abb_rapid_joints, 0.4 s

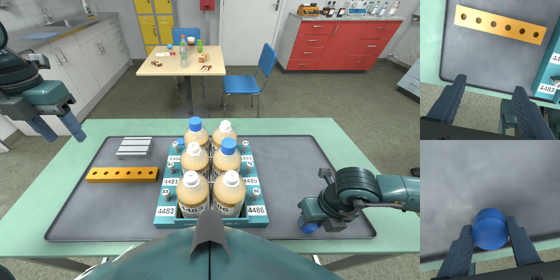R joints 89 76 -123 136 -116 67 -116, 273 -285 31, 0 0 -100, 1 -100 0, 39. L joints 128 71 -113 115 107 -97 43, 380 327 275, 0 0 -100, 1 -100 0, 56. Torso joints 419. Base. Head 0 45. Camera 111 0 530, 71 0 -71, 0 -100 0
T_ROB_R: MoveAbsJ [89.0,76.1,-122.8,135.9,-116.0,67.4,-115.5], vmax, fine, tool0;
T_ROB_R: g_MoveTo 39.0;
T_ROB_L: MoveAbsJ [128.2,70.7,-113.2,115.2,106.6,-96.8,43.4], vmax, fine, tool0;
T_ROB_L: g_MoveTo 55.8;
Set_torso [419.1];
Set_base [0.0,0.0,0.0];
Set_head [-0.1,45.0];

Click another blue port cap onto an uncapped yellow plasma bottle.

T_ROB_R: MoveAbsJ [93.8,76.8,-118.1,139.7,-108.7,73.8,-115.3], vmax, fine, tool0;
T_ROB_R: g_MoveTo 29.4;
T_ROB_L: MoveAbsJ [128.2,70.7,-113.3,115.1,106.5,-96.8,43.3], vmax, fine, tool0;
Set_base [-0.3,-0.1,0.0];
